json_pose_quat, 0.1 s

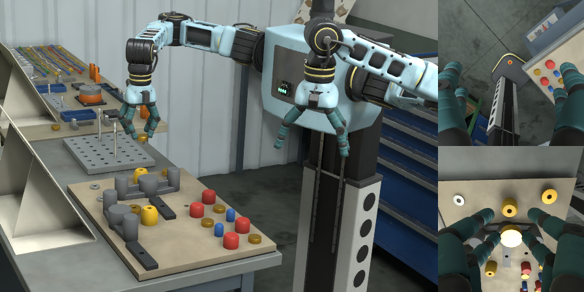R 385 -327 168, 0 1 -100, -97 26 0, 39, tips 19 -27 131, 19 28 131, -19 22 135, -19 -21 135. L 433 317 334, 0 0 -100, 57 -82 0, 112, tips 19 66 131, 19 -66 131, -19 -66 131, -19 66 131. Base. Camera 1522 1199 831, -64 -68 -35, -74 67 5
{"right": {"position": [0.385, -0.327, 0.168], "rotation": [0.004, -0.608, 0.794, 0.003], "gripper": 0.039, "thumb": [0.019, -0.027, 0.131], "index": [0.019, 0.028, 0.131], "middle": [-0.019, 0.022, 0.135], "ring": [-0.019, -0.021, 0.135]}, "left": {"position": [0.433, 0.317, 0.334], "rotation": [0.001, 0.955, 0.297, -0.001], "gripper": 0.112, "thumb": [0.019, 0.066, 0.131], "index": [0.019, -0.066, 0.131], "middle": [-0.019, -0.066, 0.131], "ring": [-0.019, 0.066, 0.131]}, "base": [0.000, 0.000, 0.000]}

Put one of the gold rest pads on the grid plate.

{"right": {"position": [0.381, -0.404, 0.182], "rotation": [0.001, -0.665, 0.747, 0.000], "middle": [-0.019, 0.009, 0.132], "ring": [-0.019, -0.010, 0.132]}}
